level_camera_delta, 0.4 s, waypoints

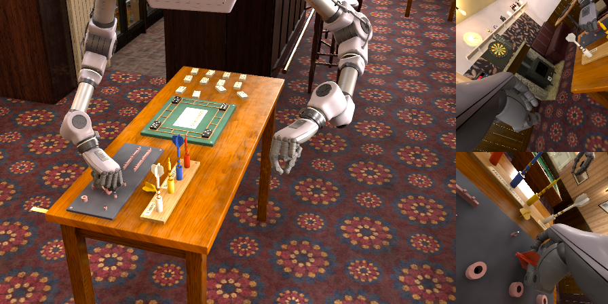R -346 931 1272, -7 97 -25, 92 -3 -39, 1, tips 15 33 108, 21 53 109, 5 44 67, -11 40 59, -27 38 54. L 159 727 1110, -12 90 -41, 85 31 43, 12, tips 15 -33 124, 22 -61 125, 5 -60 125, -11 -40 66, -27 -38 59. Base. Camera 940, 1 52 85, 100 -2 0

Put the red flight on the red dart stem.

R506471504497498500499t501507498i499494496m500501497r500501498l500501498 L500500500500500500501t500500500i500501500r500500500l500500500 B500500500
